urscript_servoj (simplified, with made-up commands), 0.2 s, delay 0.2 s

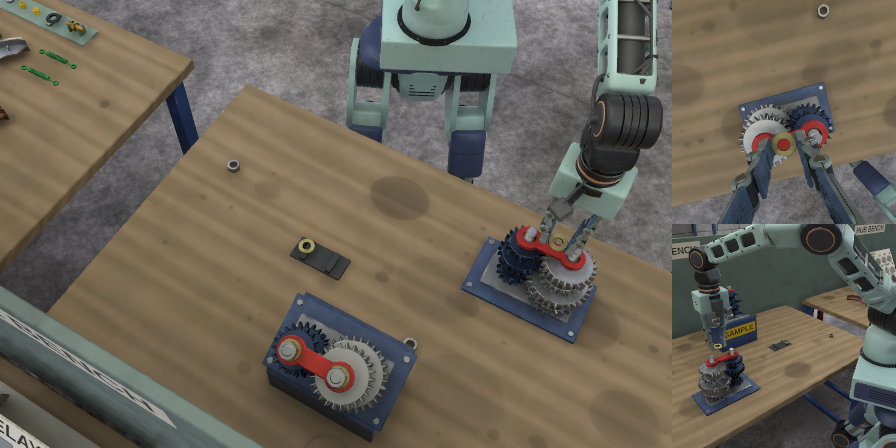R joints -52 42 -50 83 33 70 24, 551 190 214, 0 0 -100, -45 -89 0, 30. Torso joints 379. Base. Camera 1111 -132 1131, -52 -3 -85, -6 100 0
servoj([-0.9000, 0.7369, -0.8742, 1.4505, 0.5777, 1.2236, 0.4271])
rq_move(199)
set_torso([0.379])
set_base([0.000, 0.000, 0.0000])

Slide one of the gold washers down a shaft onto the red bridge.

servoj([-0.9185, 0.7747, -0.8470, 1.3906, 0.5925, 1.2359, 0.4970])
rq_move(218)
set_base([0.000, 0.000, -0.0001])
